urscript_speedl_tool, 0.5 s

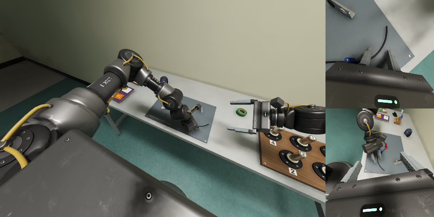R 305 383 293, -74 50 46, 29 -38 88, 110. L 205 575 363, 59 79 16, 26 0 -97, 40. Camera 598, 0 76 65, 100 0 0

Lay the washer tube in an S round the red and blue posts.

speedl(in_tool([0.000, 0.000, 0.000, 0.00, 0.00, 0.00]), a=5) # right
rq_move(0) # right
speedl(in_tool([0.047, 0.003, -0.078, 0.01, 0.02, -0.02]), a=5) # left
rq_move(163) # left
